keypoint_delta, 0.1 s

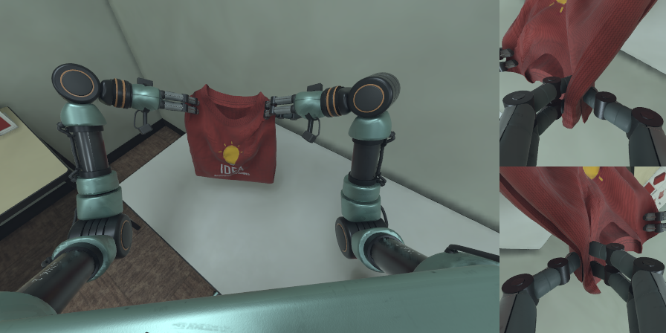R 59 343 417, -70 55 45, -71 -62 -33, 5, tips 0 -10 143, 12 13 146, -12 12 146. L -156 343 442, 75 52 40, -65 51 56, 1, tips 0 8 142, 12 -11 146, -12 -11 145. Base. Head -6 54. Camera 710, 0 81 58, 100 0 0

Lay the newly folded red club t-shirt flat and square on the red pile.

R501500487501498504507502510t500509496i500492496m500492497 L500501522515496480507500482t500479488i500521490m500521490
